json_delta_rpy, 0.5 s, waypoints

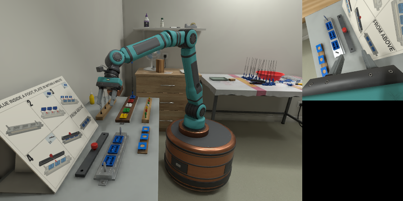R 655 593 150, 13 56 -82, 97 -23 0, 54. Base. Camera 445 1354 434, -1 -94 -33, -100 0 1

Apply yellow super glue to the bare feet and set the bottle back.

{"arm": {"position": {"x": 86.2, "y": -182.4, "z": 101.8}, "rotation": {"roll": 6.3, "pitch": -3.3, "yaw": -4.4}}, "base": {"forward": 0.0, "left": -0.2, "turn_left": 0.0}}
